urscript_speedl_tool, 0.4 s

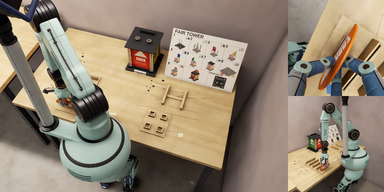R -457 1188 783, -7 100 -5, 33 7 94, 2, tips 0 -11 146, 8 5 145, -5 4 146. Base. Camera 1252, -2 82 57, 100 2 0

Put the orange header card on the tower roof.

speedl(in_tool([-0.002, 0.004, -0.069, 0.00, 0.00, 0.00]), a=5)
rq_move(177)
set_thumb([0.000, 0.049, -0.043])
set_index([-0.057, -0.033, -0.069])
set_middle([0.056, -0.031, -0.072])
set_base([0.000, 0.000, 0.000])
